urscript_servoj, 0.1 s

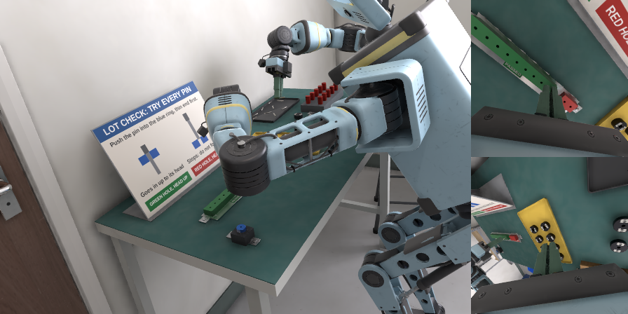R joints 125 36 -78 95 114 -80 59, 518 -75 137, -13 50 -86, -1 -87 -50, 3. L joints 113 63 -73 119 90 -99 86, 452 302 54, -1 0 -100, 50 -86 -1, 3. Torso joints 303. Base. Camera -161 1093 575, 56 -71 -44, -82 -55 -16
servoj([2.1797, 0.6240, -1.3658, 1.6620, 1.9853, -1.3969, 1.0263]) # right
rq_move(248) # right
servoj([1.9770, 1.0977, -1.2737, 2.0823, 1.5669, -1.7339, 1.4985]) # left
rq_move(247) # left
set_torso([0.303])
set_base([0.000, 0.000, 0.0000])

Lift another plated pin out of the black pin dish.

rq_move(255) # right
servoj([1.9564, 1.1000, -1.2814, 2.0846, 1.5464, -1.7150, 1.4961]) # left
rq_move(254) # left
